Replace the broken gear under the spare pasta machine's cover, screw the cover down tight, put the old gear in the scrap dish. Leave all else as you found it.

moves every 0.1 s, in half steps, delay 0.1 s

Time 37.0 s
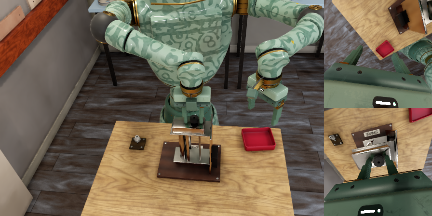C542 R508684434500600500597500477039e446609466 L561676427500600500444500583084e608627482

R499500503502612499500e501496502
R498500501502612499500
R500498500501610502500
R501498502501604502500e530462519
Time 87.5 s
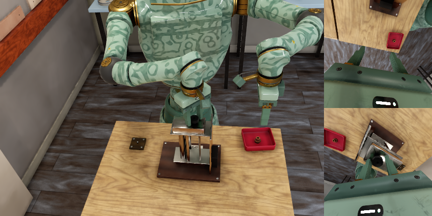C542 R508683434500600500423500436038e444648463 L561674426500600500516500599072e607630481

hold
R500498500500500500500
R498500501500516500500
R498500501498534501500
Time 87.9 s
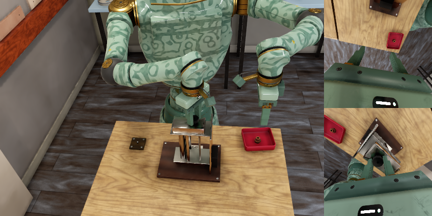C542 R508683434500600500430500428028e445649463 L561674426500600500516500599072e607630481

R500500500500566500500
R500500500501594502500e493476497
R499500498501608502500
R499500498501610502500
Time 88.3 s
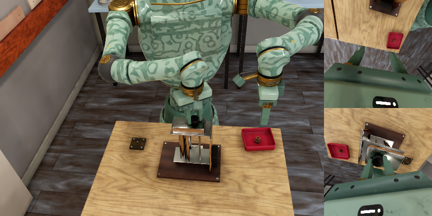C542 R508683434501600500403501475028e444646463 L561674426500600500516500599072e607630481

R499500498501610502500
R499500498502610503500
R499500498504610502500
R497500499503612501500
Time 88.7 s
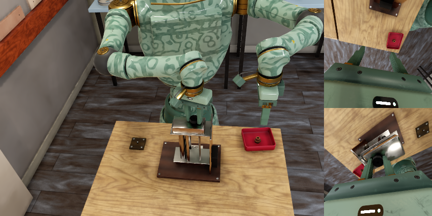C542 R508683434501600499416501555028e442638462 L561674426500600500516500599072e607630481

R497500499504612502500
R497500499504610502500
R497500499504610502500
R497500499504612502500
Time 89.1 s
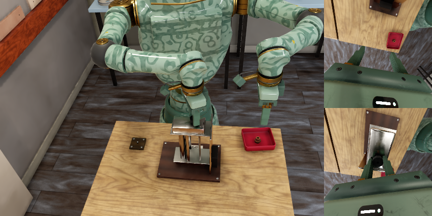C542 R508684434500600499483501599028e441631462 L561674426500600500516500599072e607630481

R497500499506612501500
R497500499504610499500
R497500499504610499500
R497500499504612499500
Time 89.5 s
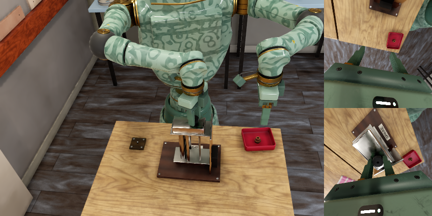C542 R508684434500600498562502579028e442623463 L561674426500600500516500599072e607630481

R497500499504612499500
R497500499505610497500
R497500499503610498500
R499500498503612498500
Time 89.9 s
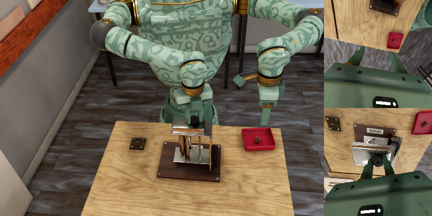C542 R508684434499600499600501508028e444615465 L561674426500600500516500599072e607630481

R499500498502612496500
R499500498501610497500
R499500498501610497500
R499500498501610497500e520462515
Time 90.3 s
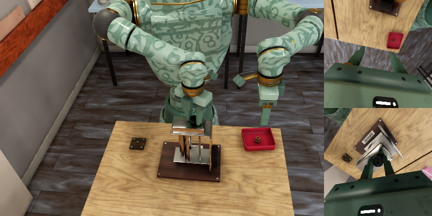C542 R508684434499600500573501432028e448608467 L561674426500600500516500599072e607630481

R499500498501612497500
R499500498499606498500
R499500496499578498500e527468518
R499500496499548498500e532466522
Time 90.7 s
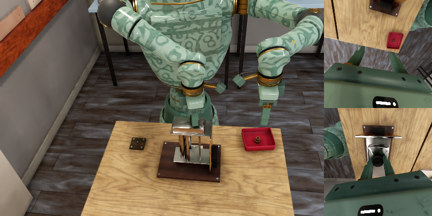C542 R508684435499600501503501400028e453601470 L561674426500600500516500599072e607630481

R499500496499522498500
hold
hold
R499500498500500500500
hold
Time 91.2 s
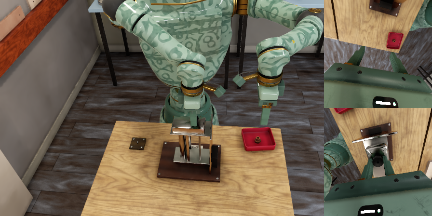C542 R508684435500600501488501401028e457597473 L561674426500600500516500599072e607630481

hold
hold
R500500500500500500500
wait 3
R500500500500500500500
hold
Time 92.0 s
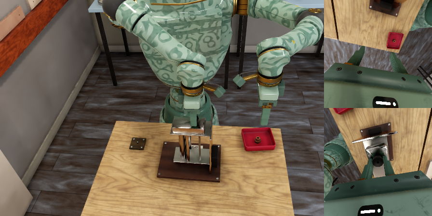C542 R508684435500600501487501401028e457596473 L561674426500600500516500599072e607630481

hold
hold
hold
R499500498500496500511
R499500496500492500500
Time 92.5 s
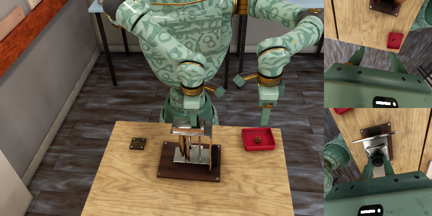C542 R508684435500600501487501401029e457596473 L561674426500600500516500599072e607630481

R501500497499480498500e487508495
R501498502499466498500e479518487
R499498503498436501500
R499500503498404501500e462546475
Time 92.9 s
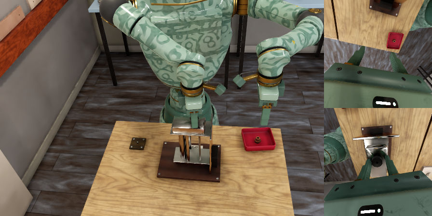C542 R508684434500600500507500400039e454598471 L561674426500600500516500599072e607630481

R499500503500392500500
R498500501500390500500
R500498500500390500500
R501498502500390500500
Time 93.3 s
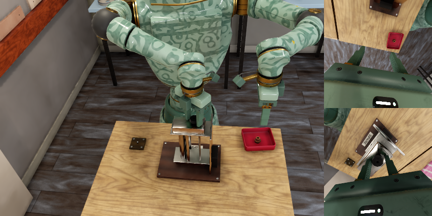C542 R508684434500600500577500436039e447608467 L561674426500600500516500599072e607630481

R501500502499388498500
R499500503499388498500
R499500503498388501500
R499500503498390501500
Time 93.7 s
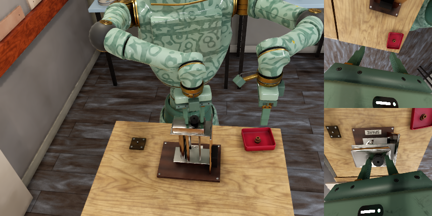C542 R508684434500600500599500515039e444616464 L561674426500600500516500599072e607630481

R501500502499392498500
R501500502499392498500
R498500501498388501500
R498498501498388501500
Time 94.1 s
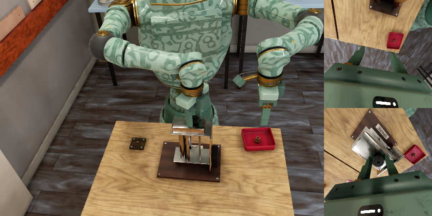C542 R508684434500600500557500582039e442624463 L561674426500600500516500599072e607630481

R501498502499388498500
R501500502499388498500
R499500503498390501500
R499498503498390501500
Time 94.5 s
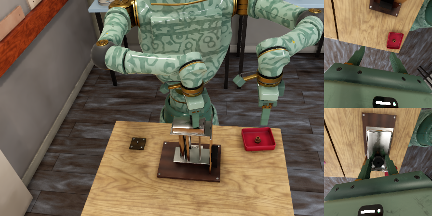C542 R508684434500600500476500597039e441632462 L561674426500600500516500599072e607630481

R501498502499388498500
R500500500499390498500
R498500501499390498500
R499500503497390499500
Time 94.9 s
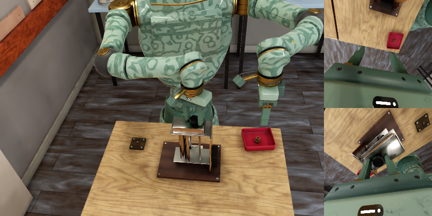C542 R508683434500600500412500547039e442639462 L561674426500600500516500599072e607630481

R499500503497390499500
R501498502500388500500
R501498502500390500500
R499500503499396498500
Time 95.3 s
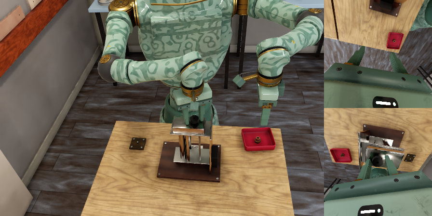C542 R508683434500600501406500467039e444645463 L561674426500600500516500599072e607630481

R499500503499422498500
R500498500499452498480
hold
R499500503498500501500
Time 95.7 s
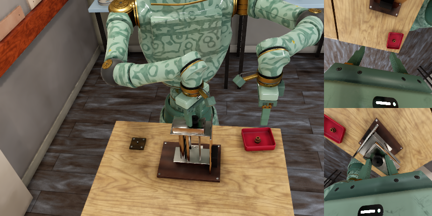C542 R508683434501600500434501425039e445650463 L561674426500600500516500599072e607630481

R499500503498516501500
R500498500500532500500
R500498500501566502500
R500498500501596502500
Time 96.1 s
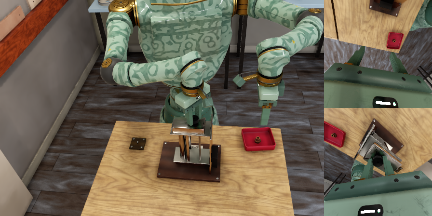C542 R508684434500600500421500438028e445649463 L561674426500600500516500599072e607630481

R500498500501610502500
R499498498501612502500
R499498498503610501500
R499498498503612501500e494470499
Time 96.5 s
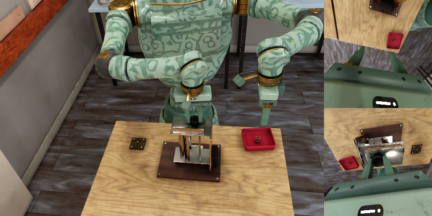C542 R508684434500600499401500514028e442642462 L561674426500600500516500599072e607630481

R499498498503612501500
R499500498503612501500
R497500499503612501500
R497500499504610499500
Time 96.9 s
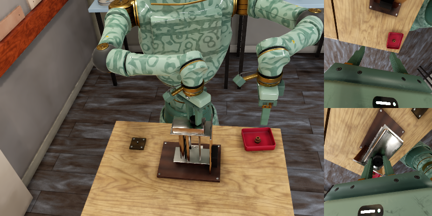C542 R508684434500600499444501583028e442635462 L561674426500600500516500599072e607630481

R497500499504612499500
R497500499504612499500
R497500499504612499500
R497500499504612499500
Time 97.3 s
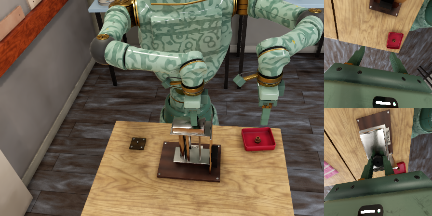C542 R508684434500600498524501597028e442627463 L561674426500600500516500599072e607630481

R497500499504612499500
R497500499504610499500
R497500499503612498500
R497500499503612498500
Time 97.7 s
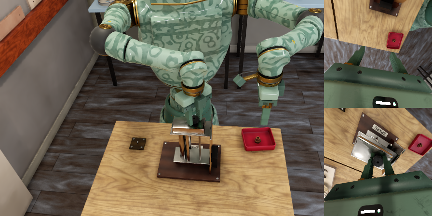C542 R508684434499600498587502549028e443620464 L561674426500600500516500599072e607630481

R497500499505614497500
R499500498502614496500
R499500498502610496500
R499500498502612496500e512462514
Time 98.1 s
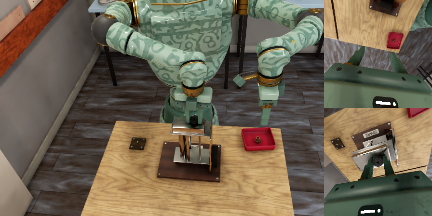C542 R508684434498600499595501467028e446612465 L561674426500600500516500599072e607630481

R499500498501612497500
R499500498501612497500
R499500498501612497500
R499500496499608498500
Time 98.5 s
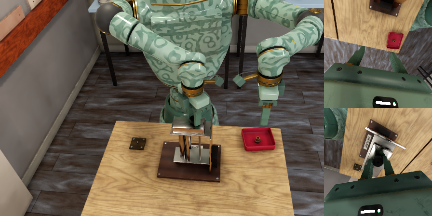C542 R508684435499600500540501408028e450604468 L561674426500600500516500599072e607630481

R499500496499580498500e530466519
R499500496499548498500e532464522
R499498496499522498500
R499498496497508499500
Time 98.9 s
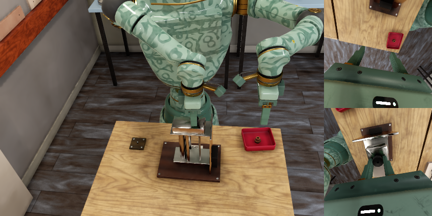C542 R508684435500600501490501401028e456597472 L561674426500600500516500599072e607630481

hold
hold
R500500500500500500500
hold
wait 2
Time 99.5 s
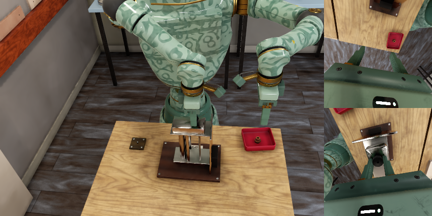C542 R508684435500600501487501401028e457596473 L561674426500600500516500599072e607630481

R500500500500500500500
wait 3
R500500500500498500511
R499500498499496498500
R499498496499492498500
R499498498498482501500
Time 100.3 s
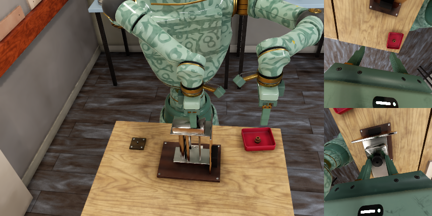C542 R508684434500600500489500401039e457597473 L561674426500600500516500599072e607630481

R501500502498466501500e479520487
R501500502500436500500
R498500501500406500500e462546475
R499498503499392498500
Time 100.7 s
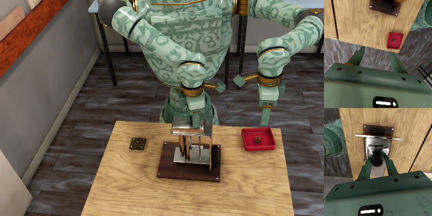C542 R508684434500600500526500403039e453600470 L561674426500600500516500599072e607630481

R501498502499392498500
R501500502500390500500
R499500503498390501500
R498500501498388501500
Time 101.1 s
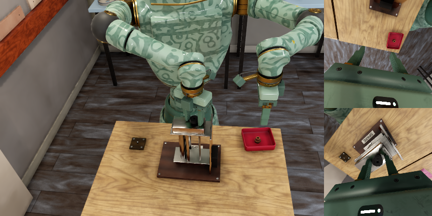C542 R508684434500600500589500454039e446610466 L561674426500600500516500599072e607630481

R498500501500390500500
R501500502500390500500
R501500502499390498500
R501500502499390498500
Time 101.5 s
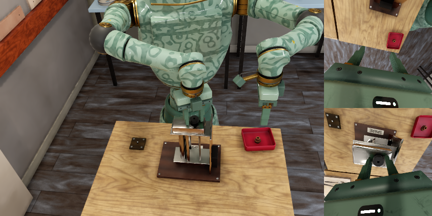C542 R508684434500600500594500534039e443618464 L561674426500600500516500599072e607630481

R499500503498390501500
R499500503498388501500
R499500503500390500500
R500500500499390498500
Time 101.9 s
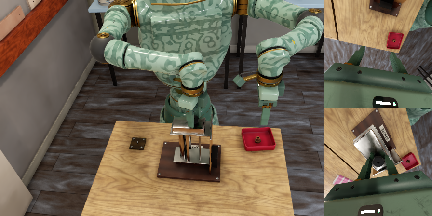C542 R508684434500600500538500592039e442626463 L561674426500600500516500599072e607630481

R500498500499388498500
R499498503497390499500
R499500503497392499500
R499500503500390500500
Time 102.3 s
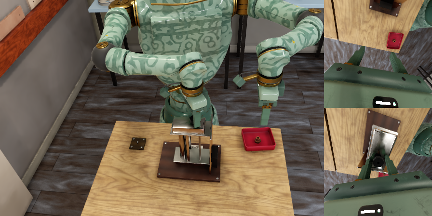C542 R508684434500600500457500590039e441633462 L561674426500600500516500599072e607630481

R501500502500388500500
R501500502499388498500
R499500503497390499500
R499498503497390499500
